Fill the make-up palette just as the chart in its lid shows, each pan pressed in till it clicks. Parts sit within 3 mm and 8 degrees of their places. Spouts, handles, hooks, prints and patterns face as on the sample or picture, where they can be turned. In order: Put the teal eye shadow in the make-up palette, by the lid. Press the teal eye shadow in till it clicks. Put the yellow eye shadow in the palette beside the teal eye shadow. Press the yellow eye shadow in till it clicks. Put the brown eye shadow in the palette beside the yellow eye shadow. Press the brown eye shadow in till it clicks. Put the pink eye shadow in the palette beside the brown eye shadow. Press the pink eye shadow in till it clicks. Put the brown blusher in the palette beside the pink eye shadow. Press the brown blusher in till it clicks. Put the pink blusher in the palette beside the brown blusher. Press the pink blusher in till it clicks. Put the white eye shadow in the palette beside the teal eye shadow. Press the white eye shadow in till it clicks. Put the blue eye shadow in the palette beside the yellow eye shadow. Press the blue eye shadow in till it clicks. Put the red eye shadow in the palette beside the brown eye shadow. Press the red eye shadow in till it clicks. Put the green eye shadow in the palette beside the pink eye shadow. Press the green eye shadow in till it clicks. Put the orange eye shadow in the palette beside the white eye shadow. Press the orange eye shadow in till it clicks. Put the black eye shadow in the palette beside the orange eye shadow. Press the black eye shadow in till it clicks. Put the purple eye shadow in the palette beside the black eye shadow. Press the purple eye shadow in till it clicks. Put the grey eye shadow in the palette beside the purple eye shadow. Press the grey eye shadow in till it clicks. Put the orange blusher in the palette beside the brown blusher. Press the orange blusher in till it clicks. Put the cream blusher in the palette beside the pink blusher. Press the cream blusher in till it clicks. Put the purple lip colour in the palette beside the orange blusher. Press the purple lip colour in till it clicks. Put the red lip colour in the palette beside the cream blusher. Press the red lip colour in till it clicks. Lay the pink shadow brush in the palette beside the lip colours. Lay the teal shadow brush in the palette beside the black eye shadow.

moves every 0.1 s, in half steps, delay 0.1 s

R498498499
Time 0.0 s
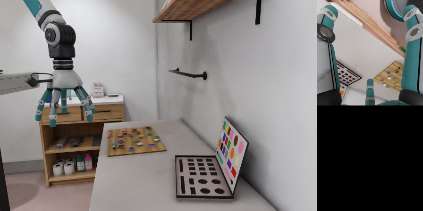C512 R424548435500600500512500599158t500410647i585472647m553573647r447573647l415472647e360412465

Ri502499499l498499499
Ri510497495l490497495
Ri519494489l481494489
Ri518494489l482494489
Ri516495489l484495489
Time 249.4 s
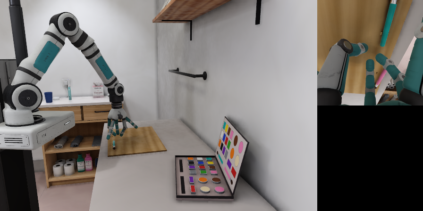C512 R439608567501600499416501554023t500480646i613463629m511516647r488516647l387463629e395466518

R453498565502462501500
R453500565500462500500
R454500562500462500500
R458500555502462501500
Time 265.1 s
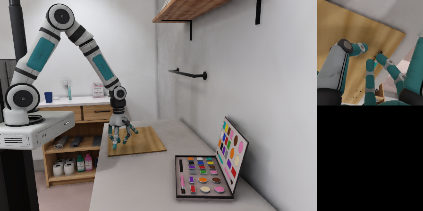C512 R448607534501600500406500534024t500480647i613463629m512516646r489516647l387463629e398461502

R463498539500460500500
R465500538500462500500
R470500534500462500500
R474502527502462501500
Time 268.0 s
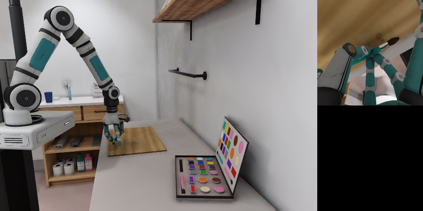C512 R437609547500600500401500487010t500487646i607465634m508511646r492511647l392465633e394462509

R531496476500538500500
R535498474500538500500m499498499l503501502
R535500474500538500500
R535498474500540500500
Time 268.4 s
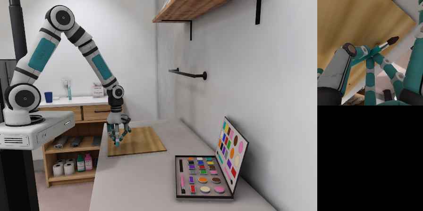C512 R445607542500600500402500519010t500487647i604466636m508511647r493511647l393465634e396462506

R534498471500540500500
R536498472501538498500
R535498474499538497500
R533498473498538499500
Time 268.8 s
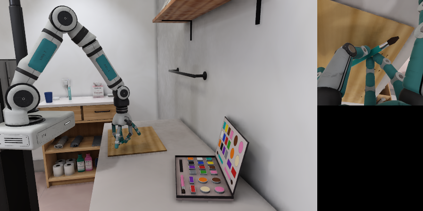C512 R453607536500600501412500547010t500487647i604466636m508511647r493511647l396466636e400463504

R535498474500538500500
R535498474500538500500
R533498473500538500500
R533498473500538500500
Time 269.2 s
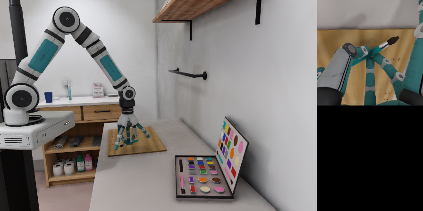C512 R461607530500600500429500571010t500487647i604466636m508511647r493511647l396466636e404465502

R535498474501538498500
R535498474501538498500t500503499r501496498
R533498473500538500500
R535498474498538499500
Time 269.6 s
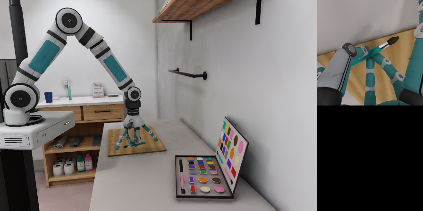C512 R468607525500600501453500588010t500487647i604466636m508511647r493511647l396466636e408466500

R535498474498538499500
R535498474500538500500
R533498473500538500500
R533498473500540500500
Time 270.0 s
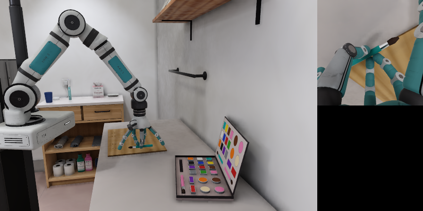C512 R476608519500600500480500598010t500487647i604466636m508511647r492510647l396466636e412469497

R535498474501540498500
R535498474501538498500
R533498473500538500500
R533498473500538500500
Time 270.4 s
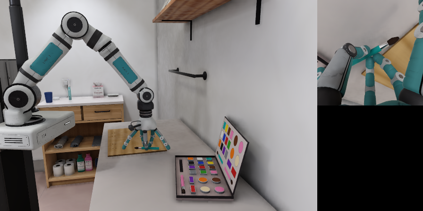C512 R484608513500600500510500600010t500487647i604466636m508511647r492510647l396466636e416471495

R535498474500538500500
R535498474500538500500
R535498474500538500500
R535496474499538497500
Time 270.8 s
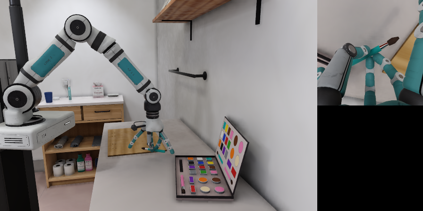C512 R491608508500600500535500594010t500487647i604466636m508511647r492510647l396466636e420474493

R533498473499538497500
R533498473500538500500
R535498474500538500500t500504498m500498499r502497498
R535498474500538500500
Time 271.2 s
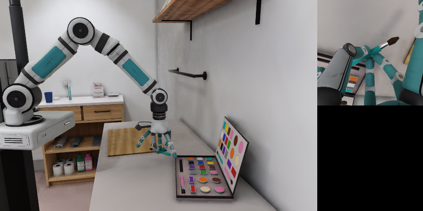C512 R500607502500600500563500578010t500487647i604466636m508511647r492510647l396466636e424477490

R535498474501538498500
R533498473501538498500
R533496473500538500500
R533498473500540500500
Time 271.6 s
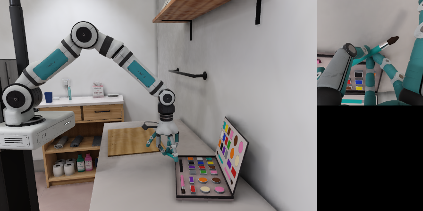C512 R508608496500600500583499556010t500487647i604466636m508511646r493510647l396466636e428481488

R535498474500540500500
R535502474500538500500
R532504474500538500500
R528510479501538498500
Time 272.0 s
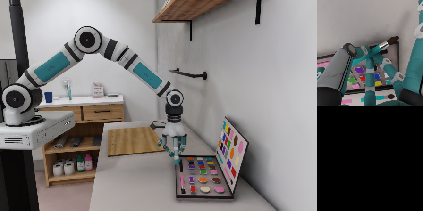C512 R516608491500600500596500529010t500487647i604466636m508511646r493510647l396466636e432486485

R522512480501536498500
R518514485498532499500
R510516490498526499500
R506512494501516498500
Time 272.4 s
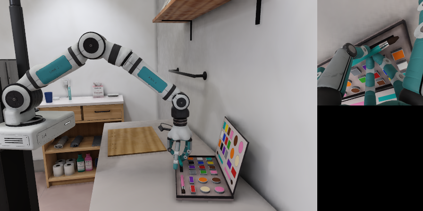C512 R521611487500600500600500503010t500487647i604466636m508511646r493510647l396466636e436492483

R500508496
R499502497500502500500
hold
hold
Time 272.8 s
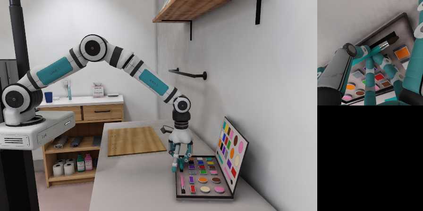C512 R522613486500600500600500495010t500487647i604466636m508511646r493510647l396466636e437493483

hold
R498500499
R497504496500498500500
R497508496
R499508497
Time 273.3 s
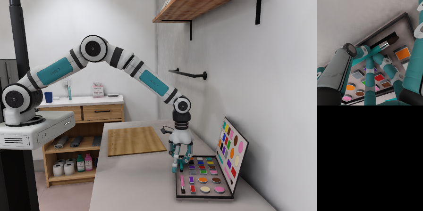C512 R522614486500600500600500495010t500487647i604466636m508511646r493510647l396466636e437494483

R498506499
hold
hold
R498498499
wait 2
R496500498t500502499m500499500r500499499
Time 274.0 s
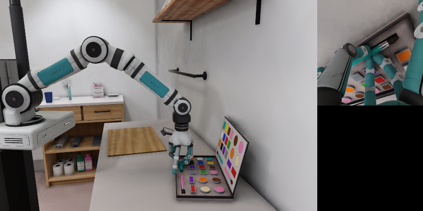C512 R522616486500600500600500496010t500487647i604466636m508511646r493510647l396466636e438495483

Rt500501500m500499500r500499500
Rt500499500m500501500r500501500
Rt500498500m501501500
Rt500498500r499501500
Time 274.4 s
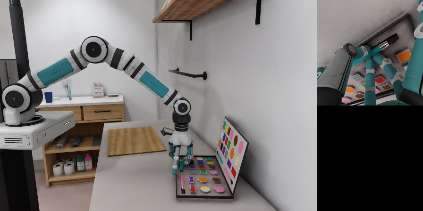C512 R522616486500600500600500496011t500487647i604466636m508511647r492511647l396466636e438495483

Rt500498500m501501500
Rt500494501i501500500m504504500r496504500l499500500
Rt500493500i505498497m504505500r495505500l495498497
Rt500493500i506498495m503504500l493498495
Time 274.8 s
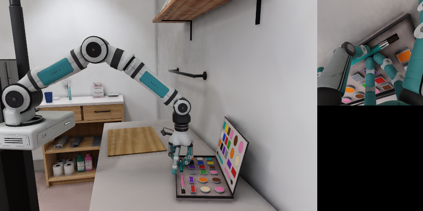C512 R522616486500600500600500496013t500485647i604466636m509512647r492512647l396466636e438495483

Ri506498495m501502500r499502500l494498495
Rt500494502l496499496
Rt500497501i503499497m499499499l497499497
Rt500499501i498500501m498498499r501498499l500500499
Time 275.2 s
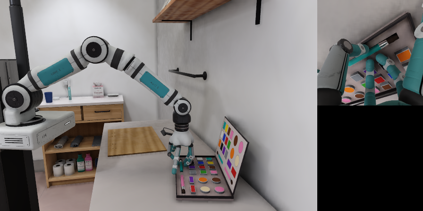C512 R522616486500600500600500496022t500483645i612464630m512516646r489516646l390464632e438495483

R496496498i497501503l501500500
R496484498t500499501i495502505l501500501
R496466498i496502503l498499498
R489442499t500494501i498501501m504505501r497505501
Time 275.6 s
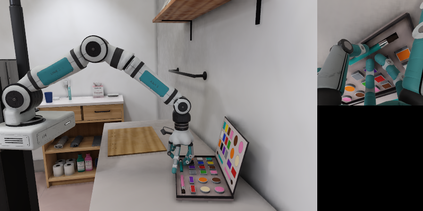C512 R522614486500600500600500496019t500482645i609465633m510514645r489514646l394465635e438494483

R480422498t500483502i504499497m510514502r490514502l496499497
R463410496t500477501i504498496m514519501r486519501l494498494
R446408495t500481500i505498496m512516500r488516500
R432416495i504499497l496499497
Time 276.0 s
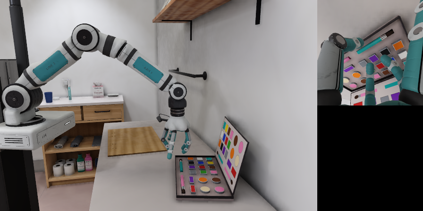C512 R516597485500600500600500496053t500464647i607465635m520527647r480528647l390464631e430484483

R425432495t500496500
R421456495i504499496r499502500
R421478495i504499496
R423492494i503499497
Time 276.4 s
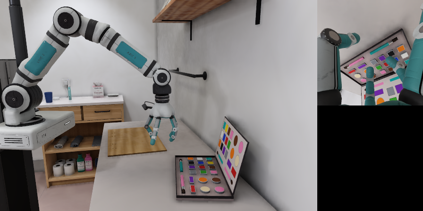C512 R500585485501600500600499496069t500457647i610465632m525534646r475534647l388464630e415469482

R425498495i502499498
R432498495
R443498496
R456498496
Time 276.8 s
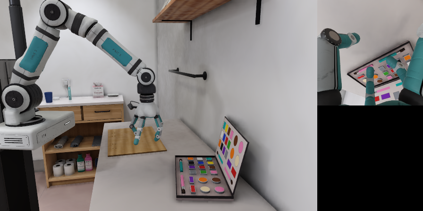C512 R485584484501600500600499496069t500457647i612464629m525534646r475534647l388464630e404462482

R471498498
R483498498
R490500497
hold
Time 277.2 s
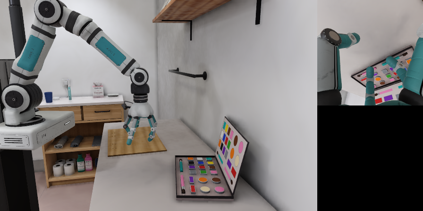C512 R480584484500600500600500496069t500457647i612464629m525534646r475534647l388464630e399459482

R496498498
hold
hold
hold
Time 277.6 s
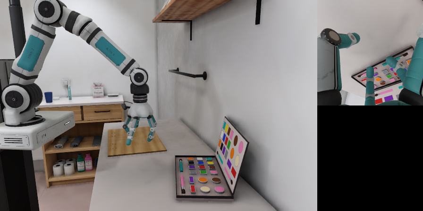C512 R480584484500600500600500496069t500457647i612464629m525534646r475534647l388464630e399459482

hold
R498498499
hold
hold
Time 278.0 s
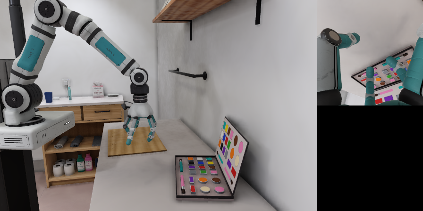C512 R480584484500600500600500496069t500457647i612464629m525534646r475534647l388464630e399459482

done
